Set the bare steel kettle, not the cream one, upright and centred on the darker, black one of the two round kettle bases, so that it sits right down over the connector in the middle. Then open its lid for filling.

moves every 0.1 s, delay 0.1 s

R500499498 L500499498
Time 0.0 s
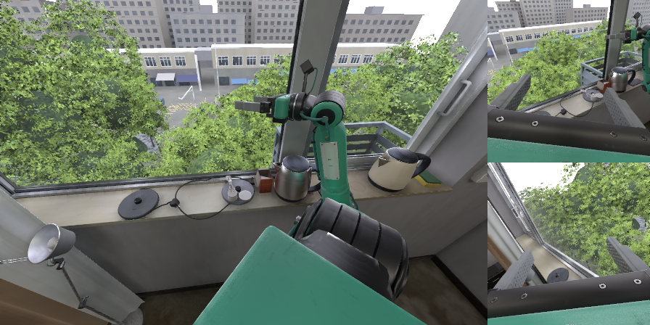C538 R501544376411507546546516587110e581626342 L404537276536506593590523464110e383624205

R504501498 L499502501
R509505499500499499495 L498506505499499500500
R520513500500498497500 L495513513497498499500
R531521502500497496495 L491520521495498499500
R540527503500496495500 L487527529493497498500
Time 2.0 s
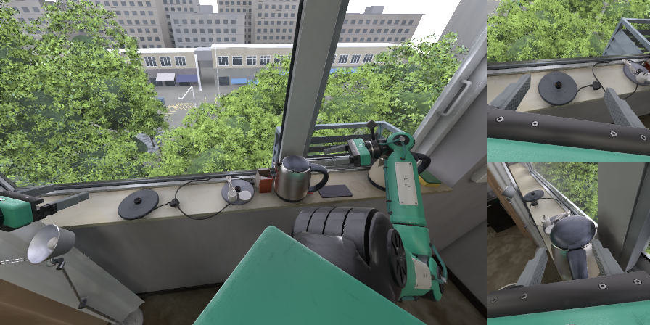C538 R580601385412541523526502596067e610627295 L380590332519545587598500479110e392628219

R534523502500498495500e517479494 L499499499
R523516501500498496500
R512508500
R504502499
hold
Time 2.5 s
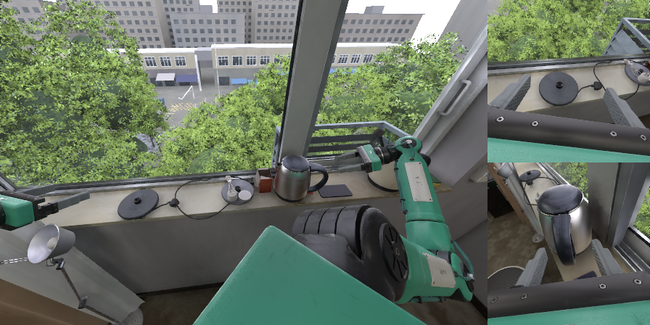C538 R593610386414547520523500597067e617619293 L379590333519545587598500479110e392628219

L501499498
hold
R501499499
hold
L500498497
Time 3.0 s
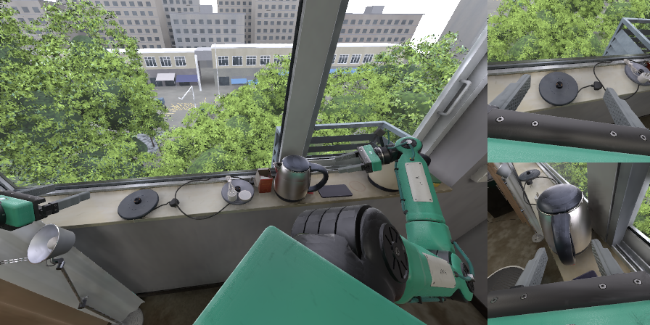C538 R594610386414547521523500597067e617619293 L380590333519545587598500479110e392628219

hold
hold
hold
R496504498
R490510497
R482519496500501500500
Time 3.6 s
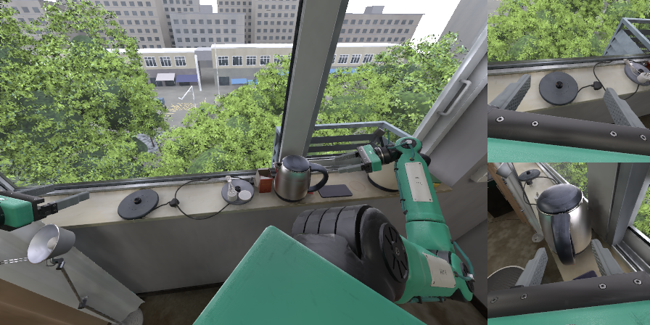C538 R593611386414547521523500597067e617619292 L380590333519545587598500479110e391628219

R475526497500502500500
R470527499
R468524502
R469520504
R472516505
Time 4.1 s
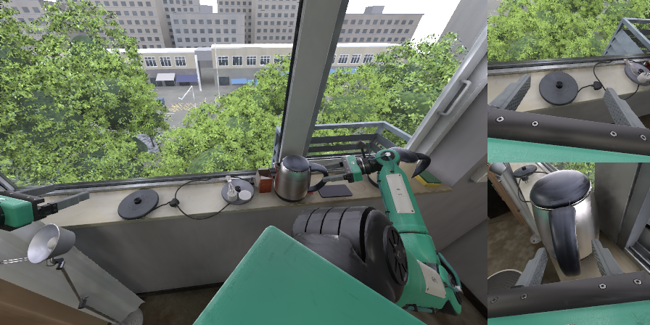C538 R580623386414547522525500597067e611627288 L380590333519545587598500479110e392628219

R479511504
R487506502
R494502500
hold
hold
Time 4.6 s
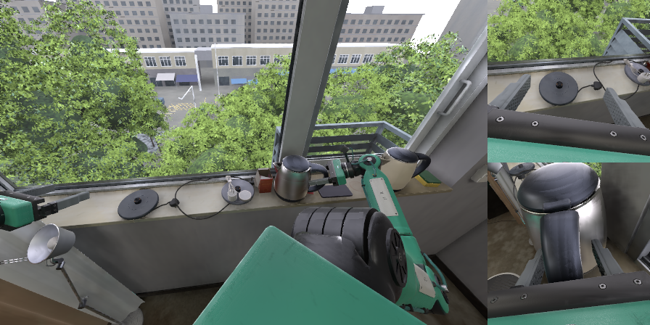C538 R571629389414547522525500597067e608630289 L380590333519545587598500479110e392628219

R500499499500500500460
R500499499500500500460
R500499499500500500460
R500499499500500500460
R500499499501500500490
R500499499501500500490
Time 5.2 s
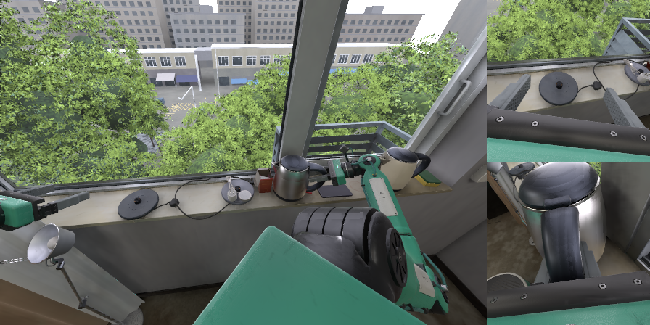C538 R571629389414547522525500597031e608630289 L380590333519545587598500479110e392628219

R500499499500500500490
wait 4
R500494498
R500487498
R500474498
R500463497
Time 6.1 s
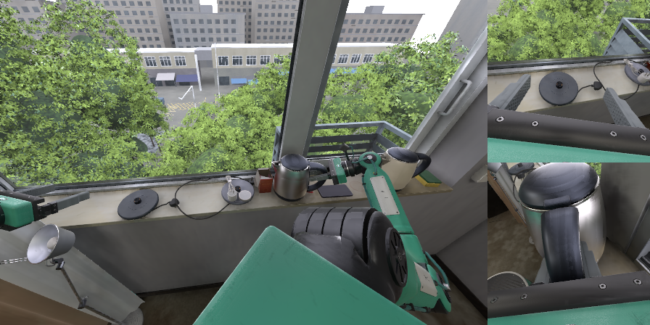C538 R571626388415548522525501597030e609629289 L380590332519545587598500479110e392628219

R501453494
R501449493
R501451492
R501458493
R501469495
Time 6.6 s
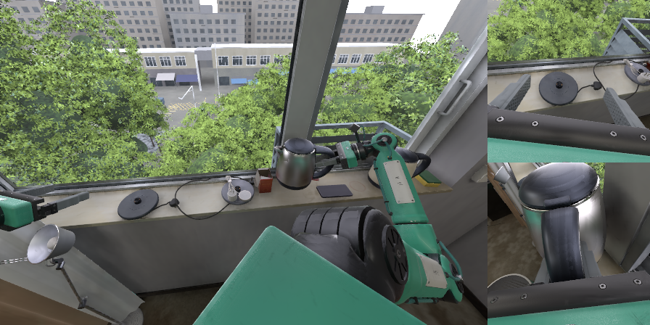C538 R571604386415548522525501597030e614622293 L380590332519545587598500479110e392628219

R500479496
R500489497
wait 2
R500497498501500502500
hold
R500497497501500503500
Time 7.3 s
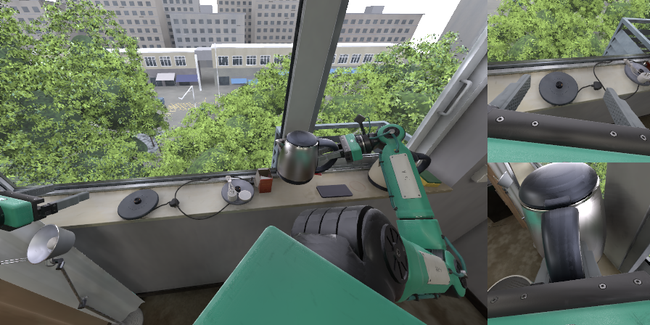C538 R571598385415548522525500597030e616620294 L380590332519545587598500479110e391628219

R501496496
hold
hold
hold
R494497497
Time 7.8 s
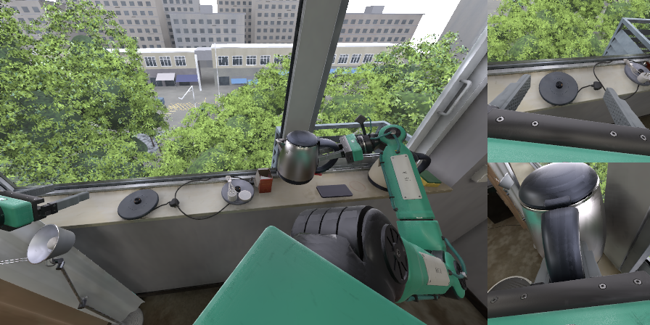C538 R571597385415547522525500597030e616620294 L380590332519545587598500479110e391628219

R486497495
R473497493501499502500
R462496491501498502500
R453496490500497502500
R448496489500497502500
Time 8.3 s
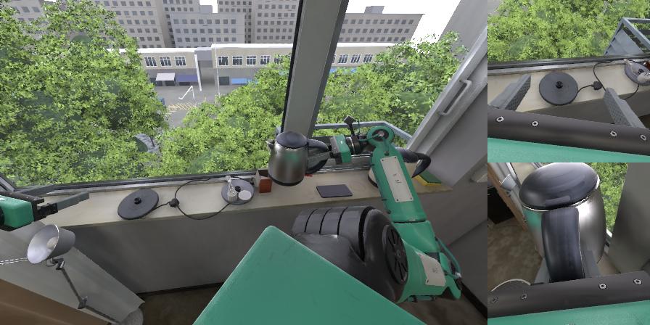C538 R558597383414547521524500597030e614622294 L380590332519545587598500479110e391628219

R447497489501497501500
R447497490501496501500
R447496491
R446496491500497502500
R446497492500497502500
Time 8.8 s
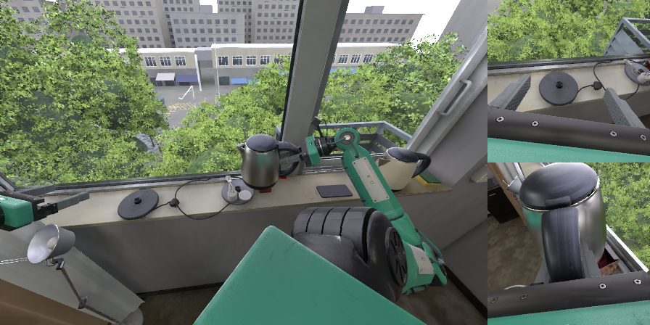C538 R531597379413547517519500598030e612623300 L380590332519545587598500479110e392628219

R446496492501496502500
R447496493501497502500
R447496493500497501500
R446497493500497501500
R446497494500497501500
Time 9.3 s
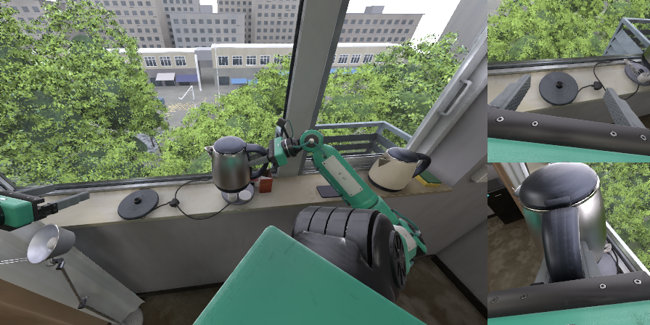C538 R502597376413547512513500599030e609621314 L380590332519545587598500479110e392628219

R447496494501497502500
R447496494501497502500
R447496494500497501500
R447496494500497501500
R447496494501497501500e481449552
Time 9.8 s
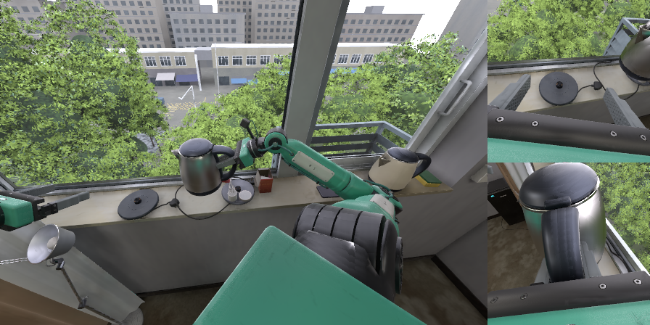C538 R474597373412547507508500600030e603610336 L380590332519545587598500479110e392628218

R449497495e479441550
R459498496501498501500e478445541
R471499498e479463528
R477499500e477497517
R476499500e468532510
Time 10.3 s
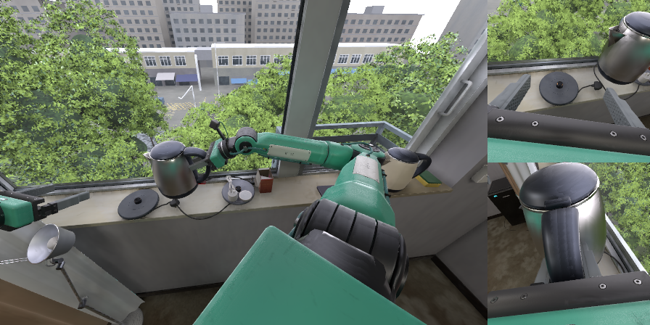C538 R452598371412547503504500600030e594584358 L380590332519545587598500479110e392628218

R465502498500498502500e453552509
R454506497
R448508497500497503500
R449510498 L500499498500500500500
R452513500500498502500
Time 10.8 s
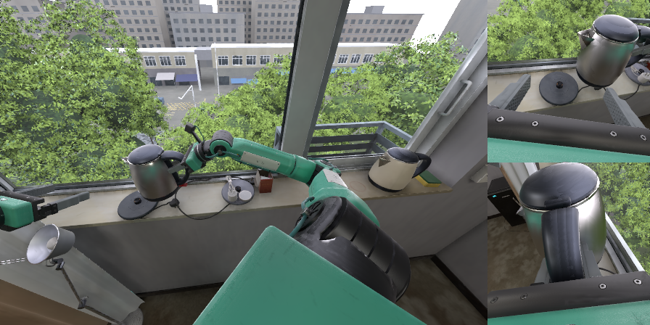C538 R431603371412547501501500600030e570605363 L380590332519545587598500479110e392628218

R455514501500498502500
R458515502 L501498498
R463515502
R473511501
R484506500
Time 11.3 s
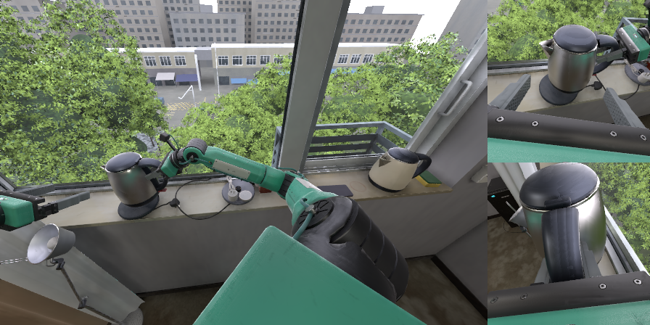C538 R409612372412547499499500600030e546617363 L381590332519545587598500479110e393628218

R494501500501499502500
hold
R501496499500500502500
hold
hold
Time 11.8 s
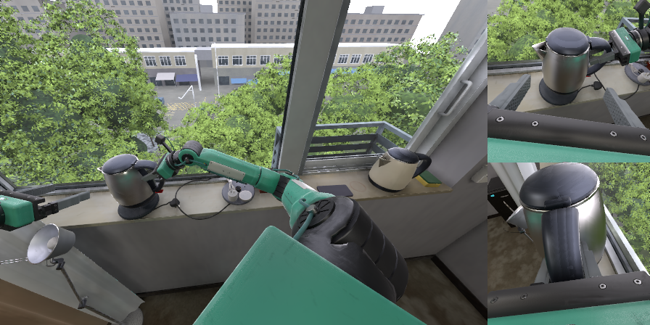C538 R406613372412547499498500600030e541618362 L381590332519545587598500479110e392628218

R498500497500500504500
R496504495499500505500
R496509494498500505500
R496510495499500504500
R497510496
